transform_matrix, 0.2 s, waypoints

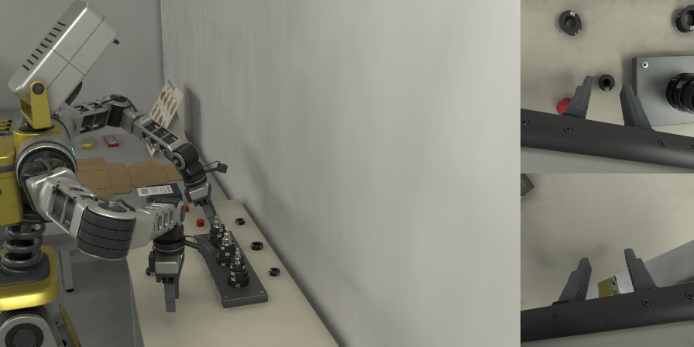R 281 -274 71, 0 0 -100, -34 -94 0, 47. L 500 185 45, 34 -11 -93, -31 -95 0, 38. Base. Camera 51 -1527 813, 31 89 -33, 94 -33 0
right matrix: 0.941 -0.338 0.000 0.281 -0.338 -0.941 -0.003 -0.274 0.001 0.003 -1.000 0.071; gripper: 0.047
left matrix: 0.888 -0.311 0.340 0.500 -0.289 -0.951 -0.114 0.185 0.358 0.003 -0.934 0.045; gripper: 0.038
base: 0.000 0.000 0.000

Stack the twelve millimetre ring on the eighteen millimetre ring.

left matrix: 0.887 -0.310 0.341 0.500 -0.288 -0.951 -0.113 0.185 0.360 0.002 -0.933 0.044
